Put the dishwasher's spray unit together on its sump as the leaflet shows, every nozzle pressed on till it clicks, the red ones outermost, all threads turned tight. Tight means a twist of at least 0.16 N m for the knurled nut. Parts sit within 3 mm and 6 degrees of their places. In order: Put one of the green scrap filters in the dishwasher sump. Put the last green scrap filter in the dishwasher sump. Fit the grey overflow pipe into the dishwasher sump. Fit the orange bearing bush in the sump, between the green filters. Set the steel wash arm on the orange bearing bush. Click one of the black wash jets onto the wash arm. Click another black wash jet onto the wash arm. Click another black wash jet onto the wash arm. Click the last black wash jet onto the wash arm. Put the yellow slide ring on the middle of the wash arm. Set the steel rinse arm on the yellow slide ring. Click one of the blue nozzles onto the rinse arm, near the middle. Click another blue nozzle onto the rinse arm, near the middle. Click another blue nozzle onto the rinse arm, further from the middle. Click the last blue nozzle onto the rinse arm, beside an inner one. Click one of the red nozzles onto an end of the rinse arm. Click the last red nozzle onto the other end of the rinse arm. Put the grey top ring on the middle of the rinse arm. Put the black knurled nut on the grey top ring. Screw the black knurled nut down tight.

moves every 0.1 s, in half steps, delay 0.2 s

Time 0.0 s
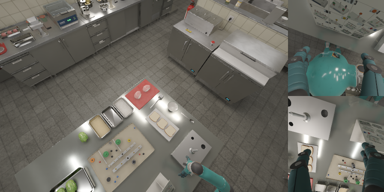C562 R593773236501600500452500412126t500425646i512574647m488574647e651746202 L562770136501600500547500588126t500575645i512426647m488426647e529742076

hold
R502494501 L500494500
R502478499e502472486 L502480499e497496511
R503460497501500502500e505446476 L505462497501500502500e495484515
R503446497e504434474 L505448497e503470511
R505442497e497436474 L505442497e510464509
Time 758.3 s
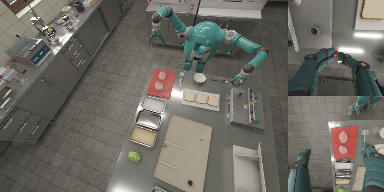C562 R508704501500600501595500470126t500425646i512574647m488574647e539671564 L696773411507600501406507533006t500513645i512490647m488490647e743727463

L591454464505500496500e499462506
L594464461505500496500e492466503
L592480462505502496500m500505498
L569502471t500495499i500504499
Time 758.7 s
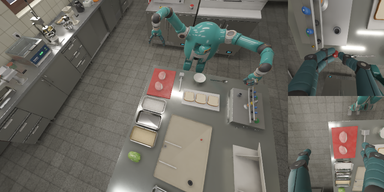C562 R507704501500600501595500470126t500425646i512574647m488574647e539671564 L716761403510599505406508534006t500513645i512490647m488490647e744718465

L545520478502500496500t500494498i500504498m500506497
L522520489m500506498
L506508497i500504498
hold
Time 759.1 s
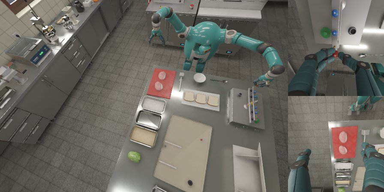C562 R508704501500600501595500470126t500425646i512574647m488574647e539671563 L730760398512599508407508535006t500513645i512490647m488490647e742717464

hold
hold
hold
L498500499
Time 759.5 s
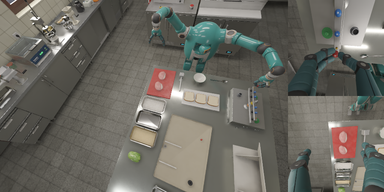C562 R508704501500600501595500470126t500425646i512574647m488574647e539671564 L732761397513599508407509535006t500513645i512490646m488490647e742717463

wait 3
L499524497513500497500
L498546495523500494500
L497542496519500494500
L498522499508500497500
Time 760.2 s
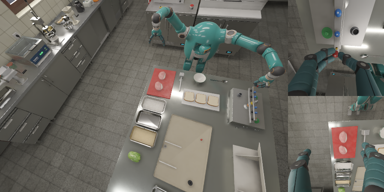C562 R508704501500600501595500470126t500425646i512574647m488574647e539671564 L732763397513598511407509535006t500513645i512490646m488490647e739718462

L502512501
L502510501
L502510501
L500512500
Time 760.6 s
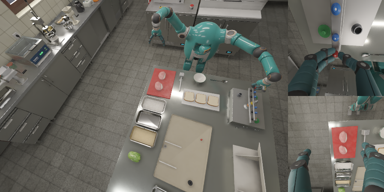C562 R508704501500600501595500470126t500425646i512574647m488574647e539671564 L732769396516597520407508536006t500513645i512490646m488490647e733721458

L501508503
L501502507
L503500508
L504500505497500501500t500496498i500502499m500504498
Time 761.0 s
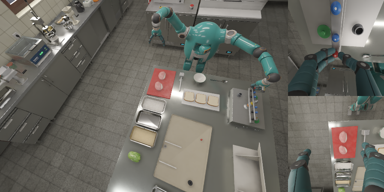C562 R507704501500600501595500470126t500425646i512574647m488574647e539671563 L732771396516597520407508536005t500513645i512490646m488490647e734722458

L503502504487500504500
L504502505476498508500i500502500m500505498
L504500505470498509500
L503502504472500510500t500495498
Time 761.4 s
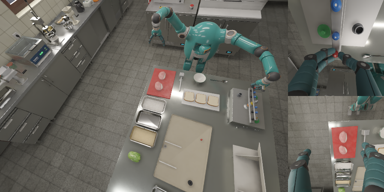C562 R507704501500600501595500470126t500425646i512574647m488574647e539671563 L732771397515598516407508535006t500513645i512490646m488490647e739722461

L501502503482500509500t500494498i500503499m500506498
hold
Li500504499
L498502499500500500500
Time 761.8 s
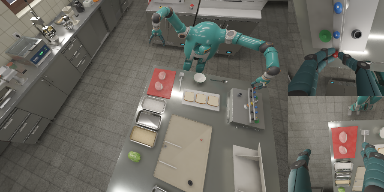C562 R508704501500600501595500470126t500425646i512574647m488574647e539671563 L733772398508600497406509533006t500513645i512490647m488490647e751720470

hold
hold
Lt500492497i500505497m500507497
L502506501t500487495i500509496m500511496
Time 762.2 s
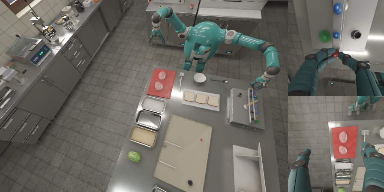C562 R508704501500600501595500470126t500425646i512574647m488574647e539671563 L732772398508600497406508533005t500513645i512490647m488490647e752720470

L502510501t500484493i500511495m500514494
L500514500
L501516498i500511495
L501518498
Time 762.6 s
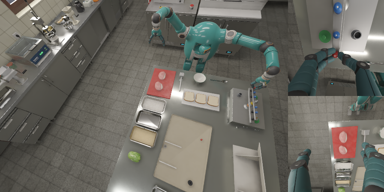C562 R507704501500600501595500470126t500425646i512574647m488574647e539671564 L732772398508600497406508533004t500512645i512491646m488491646e752720470

L501520498
L501522498
hold
hold
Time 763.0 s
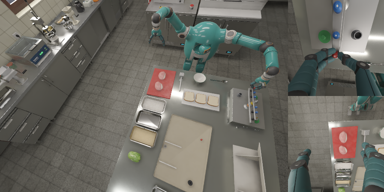C562 R507704501500600501595500470126t500425646i512574647m488574647e539671563 L732773398508600496406508533003t500511644i512492645m488491646e752721470

L501520498
L501524498
hold
hold
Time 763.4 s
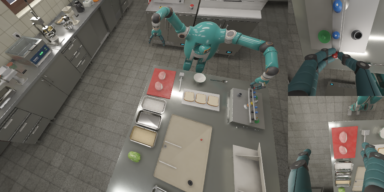C562 R507704502500600501595500470126t500425646i512574647m488574647e539671563 L732774398508600496406509533003t500511644i512492645m488491646e752721471

hold
L502514496508500497500t500487494i500509497m500511496
L499502497513500497500t500489496i500507498m500510497
L499490497510500498500t500490496i500506498m500509497
L498480499t500491496i500506498
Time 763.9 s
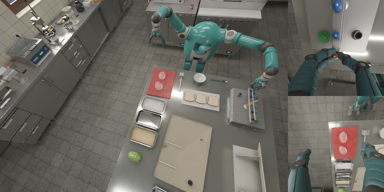C562 R507704502500600501595500470126t500425646i512574647m488574647e539671563 L732774398508600498406509533003t500511644i512492645m488491646e751721470

L498476499t500491496i500506498m500509496
L500480500t500492497
L500490500t500495498i500504499m500506498
hold
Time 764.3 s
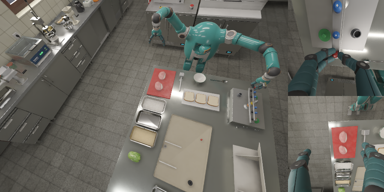C562 R508703501500600501595500470126t500425646i512574647m488574647e539671564 L732770398509600502406508533004t500512645i512491646m488490647e749721468

hold
hold
hold
hold
L499520502
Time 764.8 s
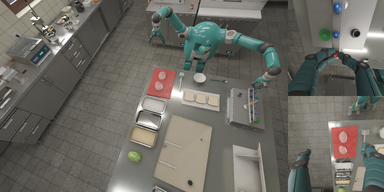C562 R508704501500600501595500470126t500425646i512574647m488574647e539671564 L732769398509600502406508533005t500513645i512491646m488490647e749720468

L497536501
L497530501
hold
L500498500
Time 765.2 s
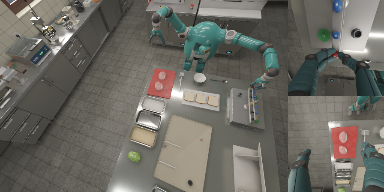C562 R508704501500600501595500470126t500425646i512574647m488574647e539671564 L732773398509600502406508533005t500513645i512491646m488490647e749721468

L501488498t500493497i500504498
L501488498i500505498m500507497
Lt500495498i500503498m500506497
hold
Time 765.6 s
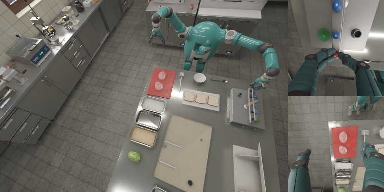C562 R508704501500600501595500470126t500425646i512574647m488574647e539671563 L732772398509600502406508533005t500513645i512491646m488490647e749721468

L500500500m500505498
Lt500496499i500503499m500504499
Lt500499500i500501500m500501500
Lt500501500i500499500m500499500
Lt500502500i500498500m500498500
Lt500503500i500497500m500497500
Lt500505500i500496500m500496500
Lt500509500i500489500m500489499
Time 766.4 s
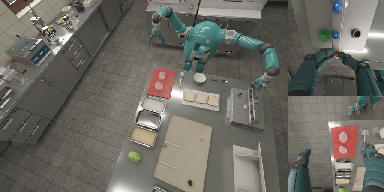C562 R508704501500600501595500470126t500425646i512574647m488574647e539671564 L732771398509600502406508533008t500515645i512489646m488488647e749721468

Lt500506500m500491500
Li500493501
Lm500498500
hold
